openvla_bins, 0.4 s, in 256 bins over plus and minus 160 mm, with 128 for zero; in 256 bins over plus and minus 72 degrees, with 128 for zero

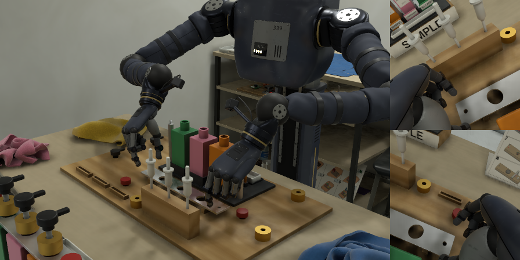R -120 71 1260, 23 97 9, -74 24 -63, 32, tips 15 14 125, 15 79 126, 6 44 74, -10 40 66, -22 39 60. L 56 147 1080, -12 88 46, 74 -24 63, 29, tips 15 -16 124, 15 -78 125, 6 -43 74, -10 -40 66, -22 -39 59. Base. Camera 1371, 0 -94 -35

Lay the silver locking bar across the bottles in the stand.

129 132 128 128 128 128 91 128 128 128 128 128 128 128 128 128 128 128 128 128 128 128 128 128 128 128 128 128 92 128 128 128 128 128 128 128 128 128 128 128 128 128 128 128 128 128 128
